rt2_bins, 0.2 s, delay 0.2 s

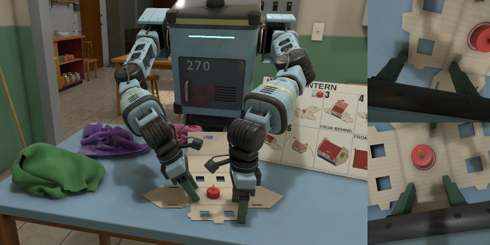R 569 27 17, -12 49 -86, 97 24 0, 51. L 615 154 14, -3 -1 -100, -98 -20 3, 80. Base. Camera 1328 152 490, -92 -19 -33, -21 98 2

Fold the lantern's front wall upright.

0 129 128 128 128 128 128 135 127 128 129 123 127 128 70 128 128 128
